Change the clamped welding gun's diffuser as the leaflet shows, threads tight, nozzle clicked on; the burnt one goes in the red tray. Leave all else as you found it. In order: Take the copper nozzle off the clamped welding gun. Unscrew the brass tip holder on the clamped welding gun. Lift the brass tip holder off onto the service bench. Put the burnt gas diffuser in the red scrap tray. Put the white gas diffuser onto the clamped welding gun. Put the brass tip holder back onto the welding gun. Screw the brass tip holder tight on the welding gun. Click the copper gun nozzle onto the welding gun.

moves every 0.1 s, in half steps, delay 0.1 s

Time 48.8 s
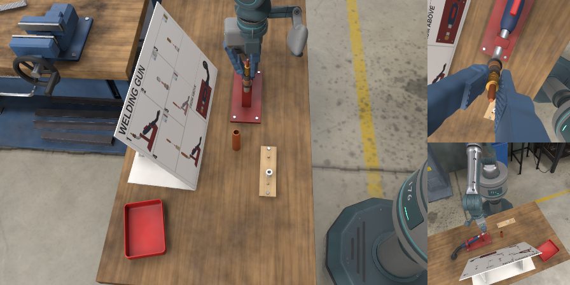C560 R513681403500600499600500501014e594588360

hold
hold
R502498498
hold
hold
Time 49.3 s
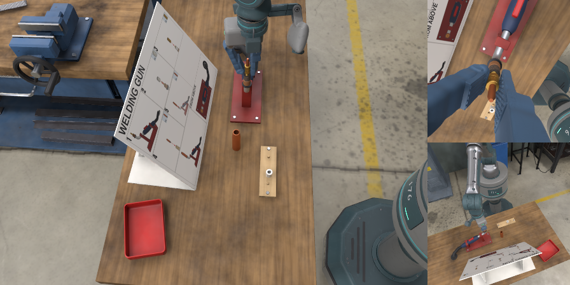C560 R514681403500600500600500503014e594588360

R500482486500504500500
R496470467500510500500
R488476432500520500500
R481492405500528500500
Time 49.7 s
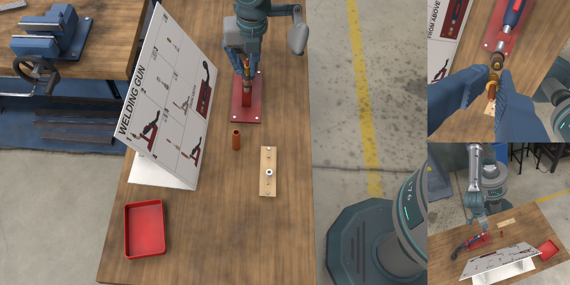C560 R513678401501600500600499499014e595587359

R479506391500534500500
R479514393500536500500
R482532399500536500500
R483550409498536500500
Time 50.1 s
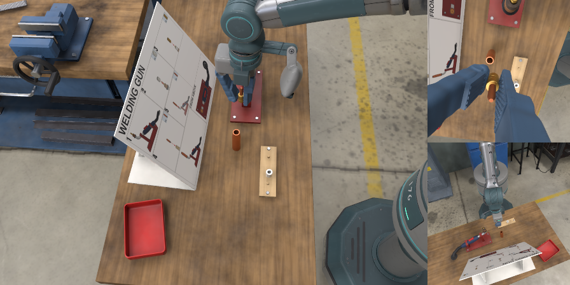C560 R508680377501600501596500473014e594585349

R485572426498538502500
R489586438498538502500
R492594447498536500500
R493596455500532500500
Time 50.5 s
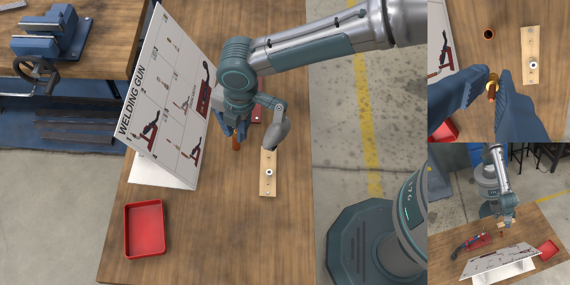C560 R504696362501600500585500448014e589588344

R496592467500524502500
R498586482500514502500
R499582492
R500578498
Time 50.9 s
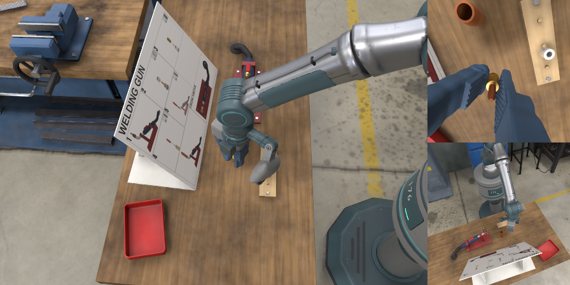C560 R503714356501600500576500436014e581594342

R502566500
R502550500
R502534500
R502520500
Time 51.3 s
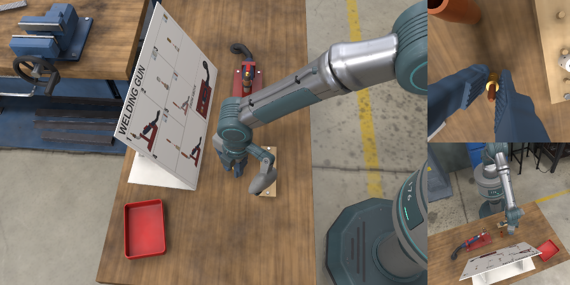C560 R503729356501600500576500435014e575601343

R502508500
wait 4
R502498500
hold
hold
R502498502500502500516
hold
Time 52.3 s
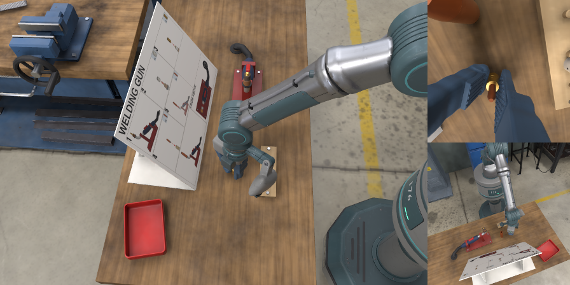C560 R503732356500600500576500435014e573603343

R502498500
hold
hold
hold
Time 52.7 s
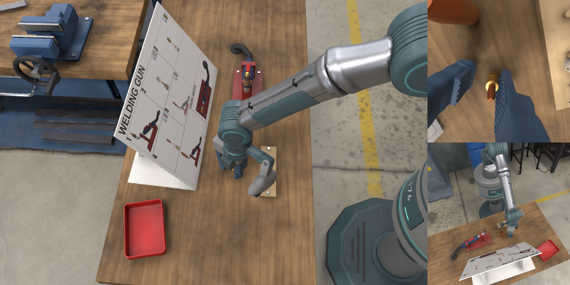C560 R503732356500600500576500435030e573603343

R504488498
R507472495
R508444497
R506416501500504502500
R505394513499522506500
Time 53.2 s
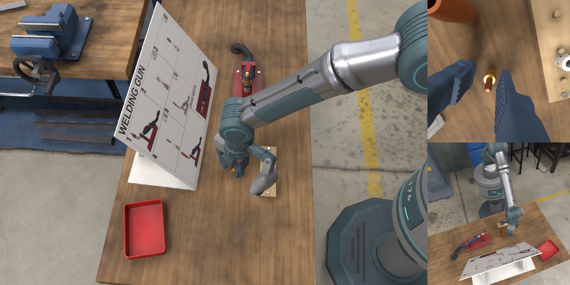C560 R504726355500600500576500435030e576600342

R505382527499546512500
R504378537498560514500
R503376543500564516500
R504386549500566516500
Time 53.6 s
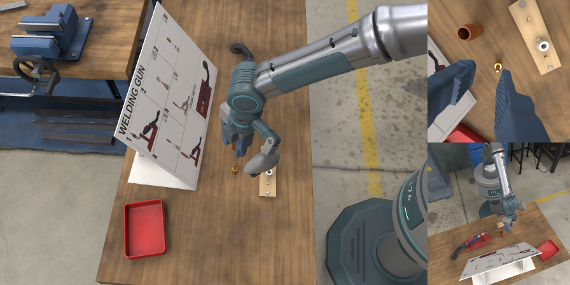C560 R504703360492600500554504416030e589587343

R507398555500566516500
R508418571498566518500
R507440590496566520500
R511460608496566520500
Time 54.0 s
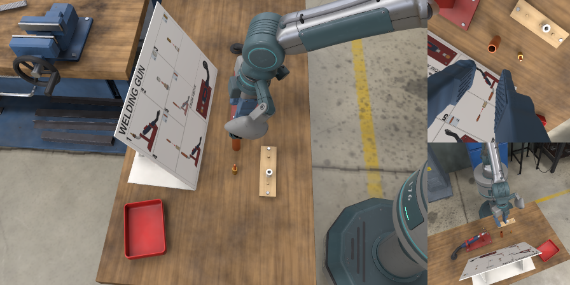C560 R505681372481598506508508401030e601579344

R512478616496564520500
R512496604496554518500
R511516578499538512500
R506532547501522506500
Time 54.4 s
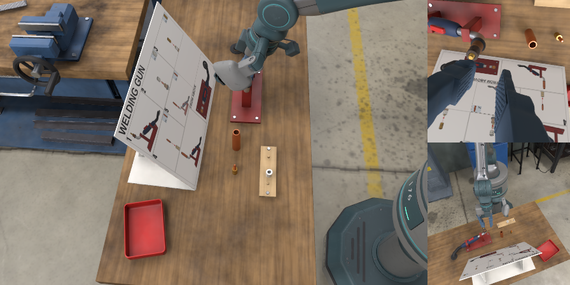C560 R507676395472595512463501407030e606577350

R504546519502510504500
R503546504
R504534502
R506518503
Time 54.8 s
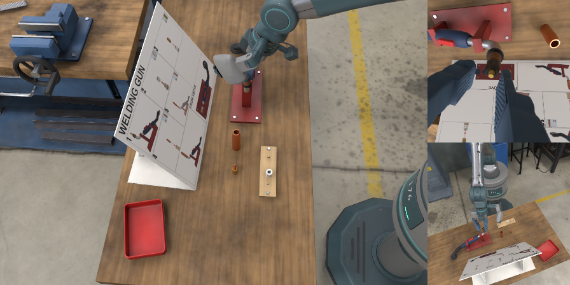C560 R508685402470594515453499412030e604580354

hold
hold
R502502498500500498483
hold
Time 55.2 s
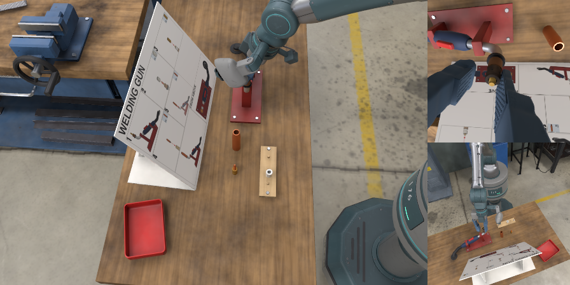C560 R509687402470594515453499412030e603580354

hold
hold
R502498498
R502482498
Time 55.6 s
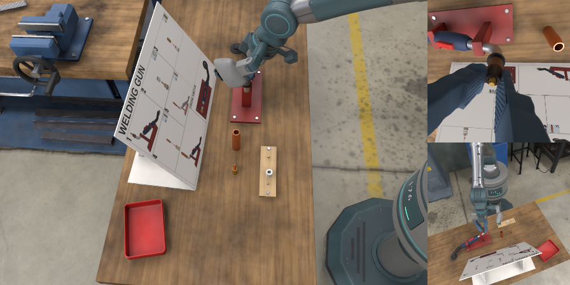C560 R509687402471594515453500412017e603580354

R502464498
R502454498
R502458498
R502474498
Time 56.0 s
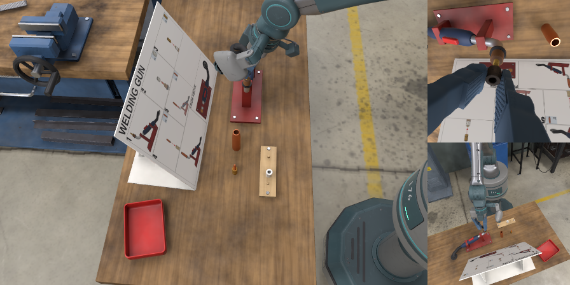C560 R509682403471594515453500412017e605579353

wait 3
R502496498
R502496496
hold
hold
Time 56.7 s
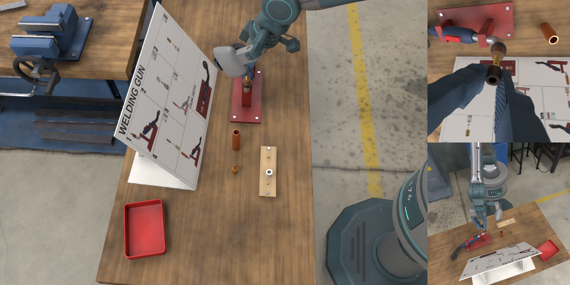C560 R509679402471594515453500412017e606578353

hold
R490492479500496500500
R477488455500494502500
R462490429502490502500
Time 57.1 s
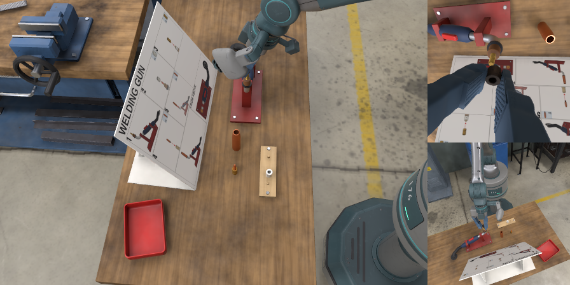C560 R507678400470594515455500411017e606578352

R452496412502488502500
R445500403500486502500
R443500401498486502500
R445498401498486502500
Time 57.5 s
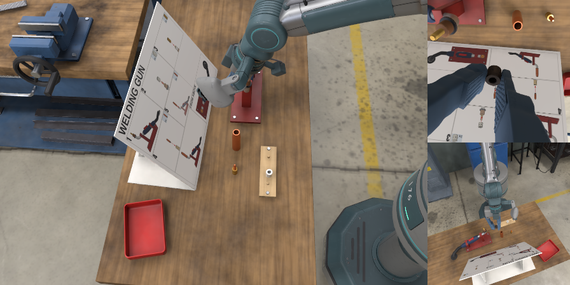C560 R496678382468594513462500407017e602579347

R445498401500486502500
R445498401500486502500
R443498403500486502500
R445500403500486504500
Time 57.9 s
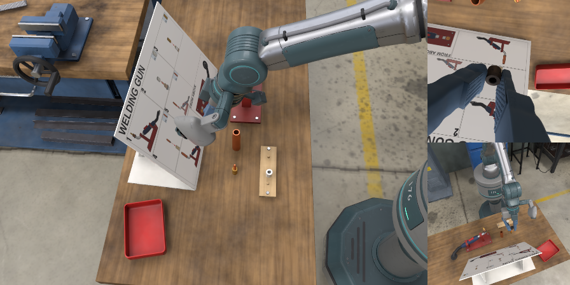C560 R484678361467594510472500404017e595582340

R443504405500484504500
R441512406500484502500
R438522412500486502500
R437538422498486504500
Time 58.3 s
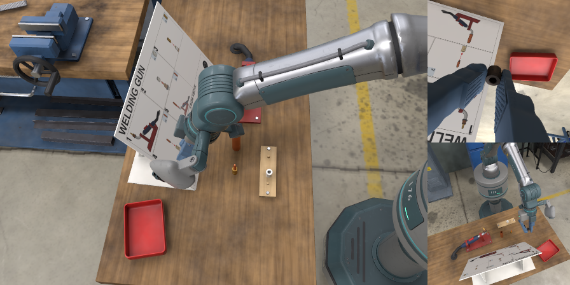C560 R473679343465594507481500402017e586588333

R436550432498484504500
R434564442500484504500
R434570448500486504500
R435574454500486504500
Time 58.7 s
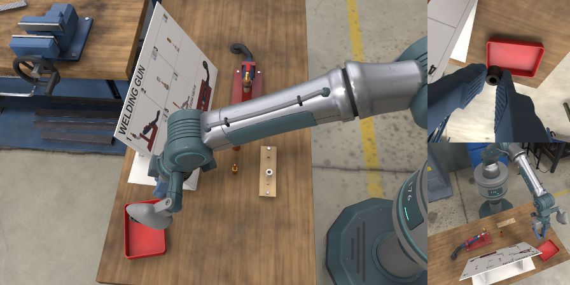C560 R457692326464593503493500400017e574601327

R437574456500486504500
R440576459500488504500
R448576466500490504500
R468568480500492504500
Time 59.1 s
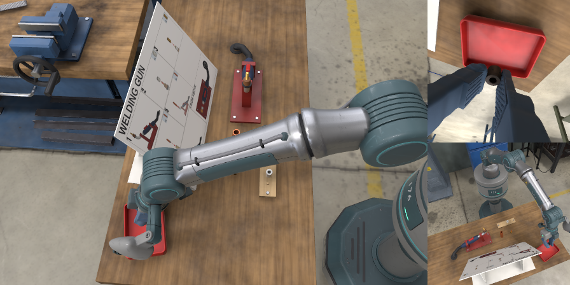C560 R444709317463593499502500400017e561621323

R491554495
R502526502
hold
hold
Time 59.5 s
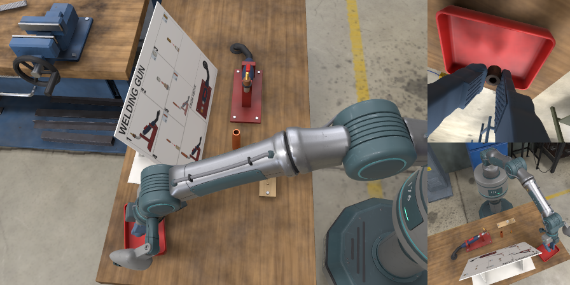C560 R441719315461592498505500400017e557631322

hold
hold
R503498504
R503498506
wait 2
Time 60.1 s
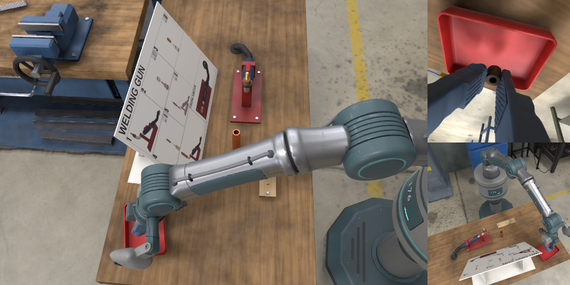C560 R441719315462592498505500400017e557631323

hold
R495508509
R486520514
R486532514
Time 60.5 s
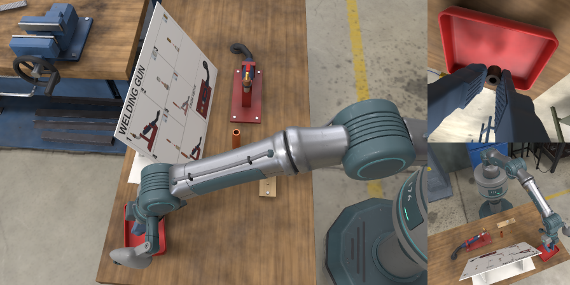C560 R440719316462592498505500400017e557632323

R495532507500500500500
R502530504
R504526502
R504516502
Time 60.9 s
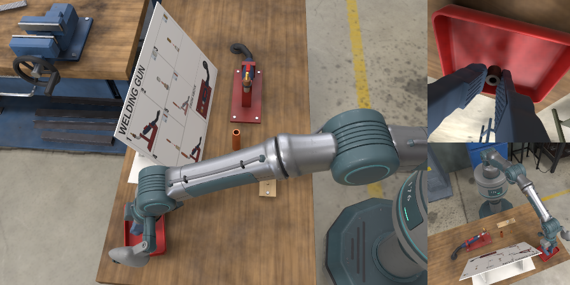C560 R438727318462593498505500400017e554640324

hold
hold
hold
hold
R502498500500500500513
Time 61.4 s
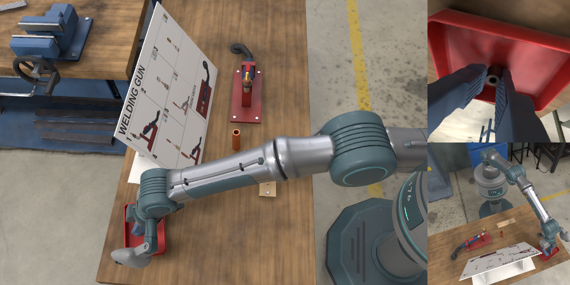C560 R438729318462592498505500400017e554641324

hold
hold
hold
R504488500
